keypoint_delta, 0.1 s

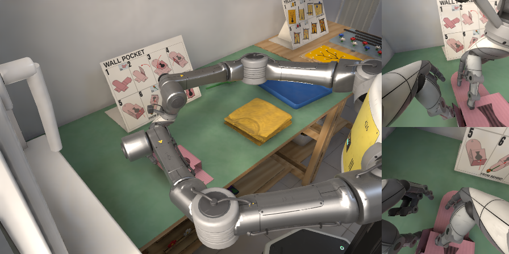R -108 820 853, 1 83 -56, -48 49 72, 51, tips 11 3 134, 17 94 136, 6 47 76, -11 44 67. L -144 804 818, 35 88 31, 73 -5 -68, 51, tips 11 -5 134, 17 -96 135, 6 -47 80, -11 -44 71. Base. Camera 858, 1 64 77, 100 -2 0

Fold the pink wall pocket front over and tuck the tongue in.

R499507501506493494502500499t500500500i500506499m500500501r500500502 L502499503498499504504499497t501498500i500500500m500500500r500500500 B500500500
